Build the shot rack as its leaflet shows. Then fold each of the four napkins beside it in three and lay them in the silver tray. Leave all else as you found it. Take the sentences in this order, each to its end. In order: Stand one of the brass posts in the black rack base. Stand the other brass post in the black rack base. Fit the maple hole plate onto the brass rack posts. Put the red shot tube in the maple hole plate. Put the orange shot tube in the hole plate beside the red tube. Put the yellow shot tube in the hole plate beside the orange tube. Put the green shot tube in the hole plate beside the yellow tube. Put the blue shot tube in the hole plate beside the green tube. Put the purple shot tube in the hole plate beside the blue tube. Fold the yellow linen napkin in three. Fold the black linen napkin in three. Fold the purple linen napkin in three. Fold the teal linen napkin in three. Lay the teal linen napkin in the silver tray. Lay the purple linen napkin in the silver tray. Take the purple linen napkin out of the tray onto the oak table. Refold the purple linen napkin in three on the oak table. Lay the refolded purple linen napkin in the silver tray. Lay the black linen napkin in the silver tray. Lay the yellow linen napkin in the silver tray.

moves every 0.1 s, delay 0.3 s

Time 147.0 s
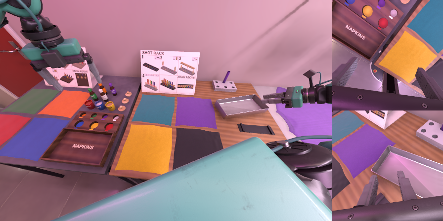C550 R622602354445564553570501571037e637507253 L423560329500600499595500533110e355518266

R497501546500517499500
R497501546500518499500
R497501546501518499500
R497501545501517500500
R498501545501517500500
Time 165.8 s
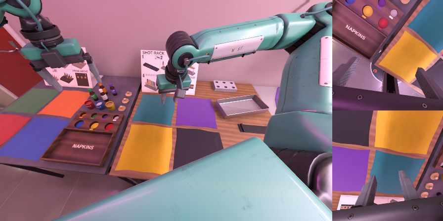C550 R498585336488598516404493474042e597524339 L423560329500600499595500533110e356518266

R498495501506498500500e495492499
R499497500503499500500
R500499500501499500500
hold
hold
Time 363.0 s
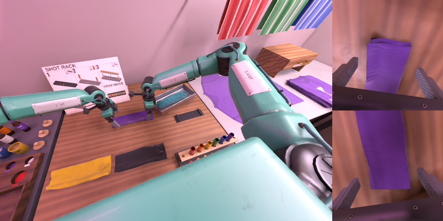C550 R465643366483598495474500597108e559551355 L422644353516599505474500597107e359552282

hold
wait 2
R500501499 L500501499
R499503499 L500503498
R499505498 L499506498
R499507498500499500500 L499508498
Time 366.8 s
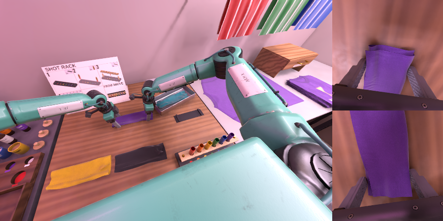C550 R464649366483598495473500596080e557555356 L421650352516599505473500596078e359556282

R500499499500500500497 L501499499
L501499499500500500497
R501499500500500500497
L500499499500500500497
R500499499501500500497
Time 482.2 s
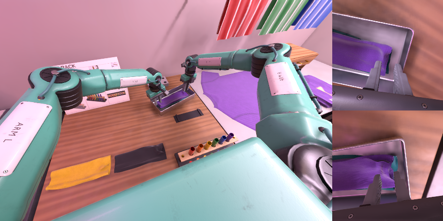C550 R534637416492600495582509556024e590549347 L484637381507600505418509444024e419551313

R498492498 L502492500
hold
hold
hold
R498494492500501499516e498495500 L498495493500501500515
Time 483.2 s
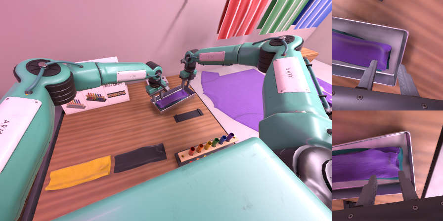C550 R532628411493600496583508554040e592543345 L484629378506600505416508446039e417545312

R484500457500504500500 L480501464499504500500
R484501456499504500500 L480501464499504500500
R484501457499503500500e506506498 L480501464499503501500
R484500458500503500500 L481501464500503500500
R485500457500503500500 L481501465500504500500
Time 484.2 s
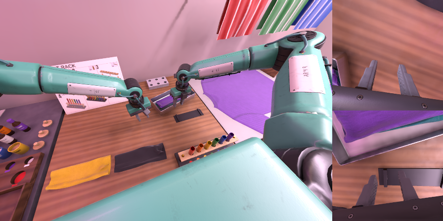C550 R514629367494600498590506544040e600539341 L463630341506600503410506457039e388532301

R484500457500503500500e483495507 L480501464499504500500
R484500458500503500500e480495508 L480502464499503500500
R484501457499503499500e477497509 L480502464500503500500
R484501457499504499500 L481501465500504500500
R484500458500504500500 L482501465500504500500
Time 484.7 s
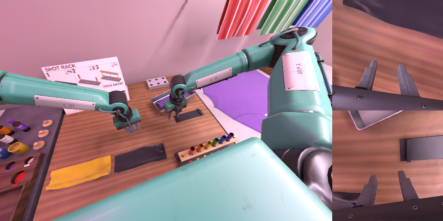C550 R505630345494600498592506538040e594537344 L452631323505600503407506463039e376528292

R485501457500503500500 L481502465499503501500e481497481
R486503457499503500500 L482504464499503501500e480503481
R486505459499504500500 L483507465500504500500e475517478
R488512463500504500500 L487514468500504500500e476528482
R490519468500503500500 L490519473499503500500e480534486
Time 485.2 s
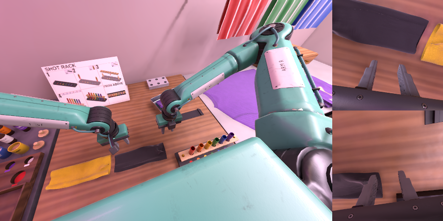C550 R496631323495600499595505532040e580536350 L442632305505600502405505469039e365527281

R495519477500502500500 L495518481499502501500e486530492
R498514485500502500500 L498513488500502501500e494517497
R500507492 L501506493e498506500
L501501497500500500500e500501500
hold
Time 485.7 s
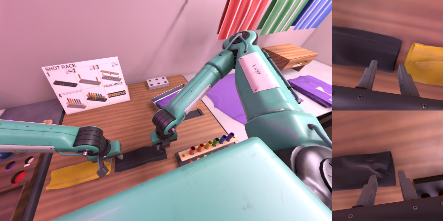C550 R491639306495600499596505526040e563542355 L436640291505600501403505474039e354540273

hold
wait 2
R501500500 L501500500
R502500500 L502500500
R502500500
hold
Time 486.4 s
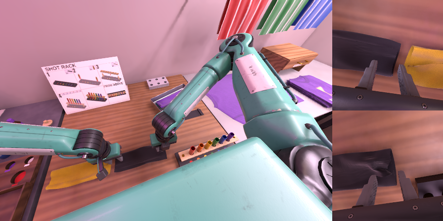C550 R490640305495600499597506525040e560544355 L436641290505600501403505475039e353541273

hold
hold
R497503500500500500505 L500503497e497507498
R495506502500500499500 L499506495e495513496
R496508501 L499508496e494515496
R498508500 L499509499e496517497
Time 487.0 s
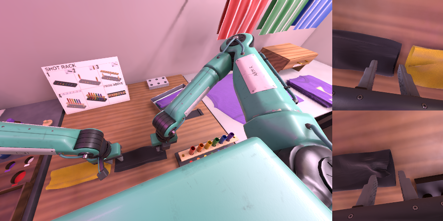C550 R491640306495600499597506525040e561544355 L436641290505600501403505475039e353541273

R500509499 L500509500
R501509499 L501508499
R501508499 L501507499
R501506500 L501506499
R500504500 L501505499
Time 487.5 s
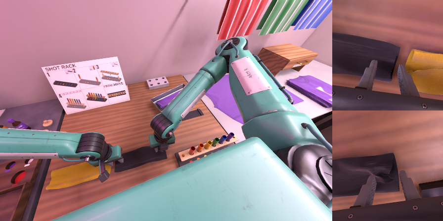C550 R489645306496600499597505525045e558548356 L436646289505600501403505475039e351549272

R500503499 L501504499
R501503499 L500503499
R501502499 L500502500
R501501499 L500502500
hold
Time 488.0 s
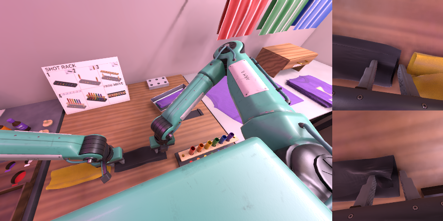C550 R489648307495600499597505525045e557551356 L436649289505600501403505475039e352552273

hold
hold
R500500500
R500501500
R500501499
hold
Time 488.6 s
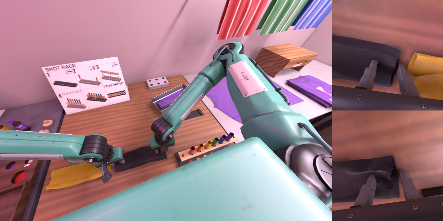C550 R489649307495600499597505525045e557552356 L436650289505600501403505475038e352552273

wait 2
R499501499500500501497 L501502500501500499497
L502502500
R497501498499500501500 L503501501501500499497
R497501498499500501497 L504501501
R497501498 L504501501501500498497
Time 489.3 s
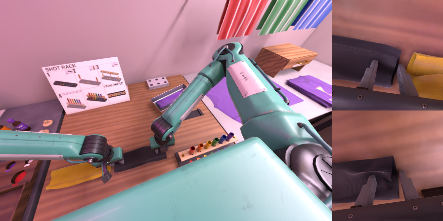C550 R489650307496600499597504525042e557552356 L435650289504600501403505475036e352552273

R497501498499500502497 L504501500
R496501498 L503501500500500498497
R497501498499500502497 L504502500
R497501498 L503502500501500499497
R498501499500500502497 L504502501501500498500
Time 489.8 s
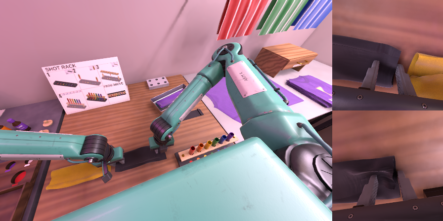C550 R488649306495600499597505525037e557552356 L436650290505600502403506475029e352552273

R497501498 L504502501501500498497
R497501499499500502497e500499500 L505502501501500498500
R497501499499500503500e502499500 L504502500501500498497
R497501499499500503497e504503500 L505502500501500497500
R497502499 L504502500501500497497
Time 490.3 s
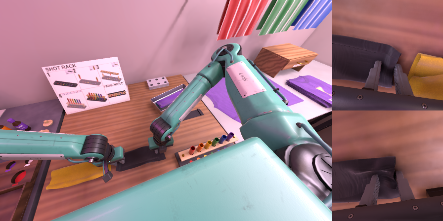C550 R487649306494600499597506525030e556553356 L437650290506600502403506475025e352553273

R497502499499500502497 L504502500501500497500
R496502498499500503500 L504502500501500497497
R496501498499500504497 L504502500501500497500
R496502498 L504502501501500497497
R497502499499499502497 L505502501
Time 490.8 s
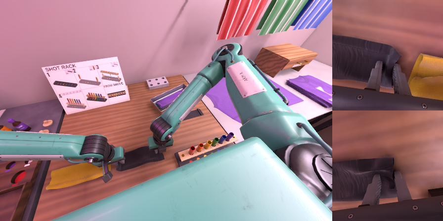C550 R486649306492600498597509525026e557552356 L438650290509600502404509475017e351553273

R497502498 L504502501501500498497
R496501498499500502497 L504502501
L502501500500499499497e502499502
R498501499500500502497
R500501499500500501500 L502501500501500499497
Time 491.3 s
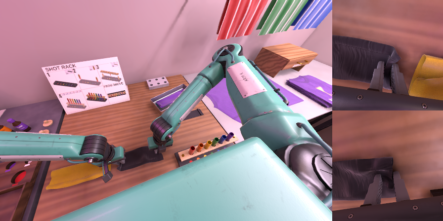C550 R484649306489599497596511525019e557553356 L439650290511599503404511476014e351554272

R500501499500500500497
hold
R500501499499500501497 L502501500500500500500
hold
R501501499500500500497
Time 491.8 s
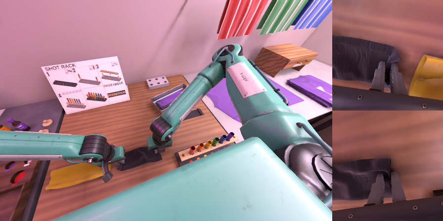C550 R484649305489599498596512525014e557553356 L439649290512599503404512475010e351553272

hold
hold
hold
hold
hold
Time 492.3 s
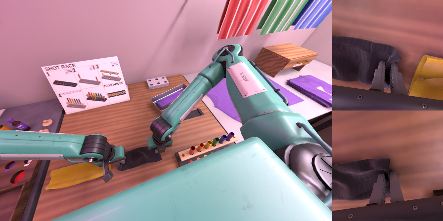C550 R484649305488599497596512525009e557553356 L440649290511599503404511475010e352553273

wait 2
R501499499 L501499500
R501496499 L501496500
R501492499500500500497 L501492499
R501489499e502490500 L501489499
R501489499e502490500 L501487499
R501489499500500500497e503490500 L501488499
R501491499 L500491499
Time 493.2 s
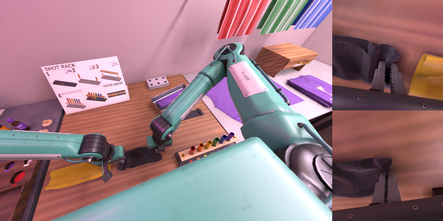C550 R484646305488599497596512525003e558552356 L440647290512599503404512475010e351552272

R500493500 L500493499
R500496500500500500507
hold
hold
R501500499
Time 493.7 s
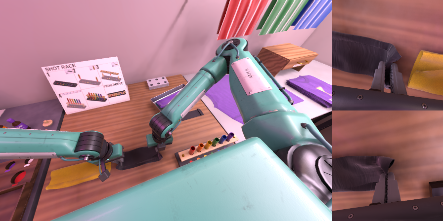C550 R484642305488599497596512525002e559548356 L440643290512599503404512475010e351549271

L501499499
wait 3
R501497499 L500497500
R500494500 L500494500
R500491501 L500491500
R500488501 L500488501
R500487501 L500487502
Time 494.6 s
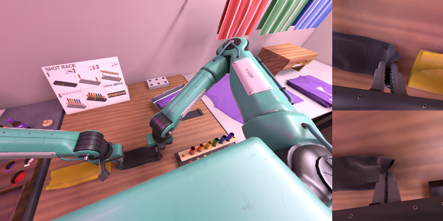C550 R484641305488599497596512525003e559548355 L440642290512599503404512475010e351548271

R500487501 L501487501
R500490500e502490499 L501490500
R500493500 L500493500
L500496500
hold
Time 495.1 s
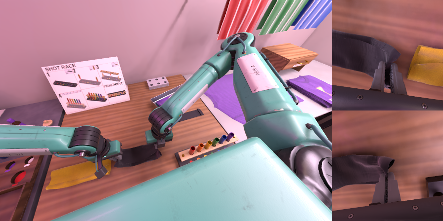C550 R484635306488599497596512525003e561544355 L439636291512599503404512475010e350544269

hold
hold
R501495502 L501495502
R501490506500499500500 L501490505e501492500
R501484511 L501484510e502486500
R501479515 L502479514500499500500e503484500
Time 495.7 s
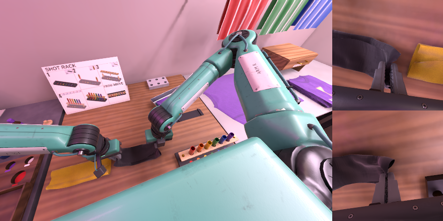C550 R484634306488599497596512525003e561542355 L439634292512599503404512475010e350543269

R502476517 L502476516e505485501
R502476518500499500500 L503476517
R503478521 L504477519500499500500
R505481524500499500500 L506480521
R508485526501498500500 L510485524501498500500
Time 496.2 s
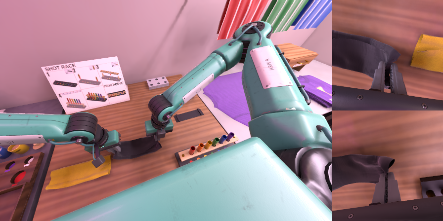C550 R484625313488599496596512525003e568535352 L440625298512599503404512474010e351536269

R511490527501498500500 L513490524500498500500
R513495528500498500500e524502494 L514495524500498500500
R514498529500497501500e523502493 L515498525500497500500
R514499528 L516499525501497500500
R514499528501498500500 L516499524501498500500
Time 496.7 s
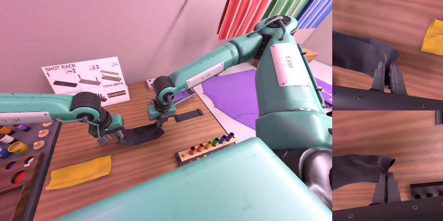C550 R488616326488599496595512528003e580532349 L444616310512599503405512472010e356532274

R514500528501497500500 L516499524500498500500e519499520
R514500527500497500500 L516499524500497500500
R514500528500498500500 L516499524501497500500
R514499528501498500500 L516499524501498500500
R514499528501498500500 L516499524500498500500
